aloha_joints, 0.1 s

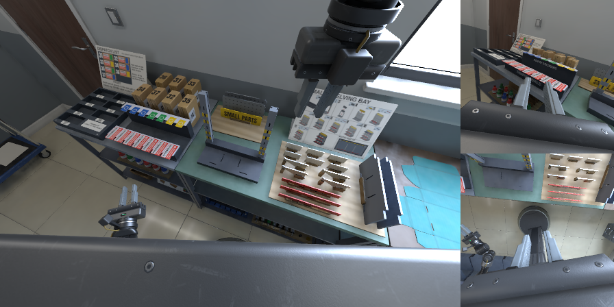R joints 160 18 -124 125 -44 50 -163, 360 -139 563, 0 0 -100, 0 -100 0, 26. L joints -35 30 -24 115 53 5 20, 347 405 163, 96 29 0, 29 -96 0, 26. Torso joints 900. Base. Head 2 56. Camera 120 1 764, 56 2 -83, 3 -100 0
[-0.613, 0.520, -0.428, 2.008, 0.932, 0.093, 0.346, 0.23, 2.797, 0.317, -2.166, 2.176, -0.763, 0.873, -2.840, 0.24, 0.900, 0.000, 0.000, 0.000, 0.030, 0.974]

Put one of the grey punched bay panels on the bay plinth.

[-0.614, 0.523, -0.425, 2.006, 0.931, 0.092, 0.353, 0.23, 2.792, 0.310, -2.166, 2.167, -0.763, 0.874, -2.842, 0.24, 0.900, 0.010, 0.000, 0.053, 0.028, 0.972]
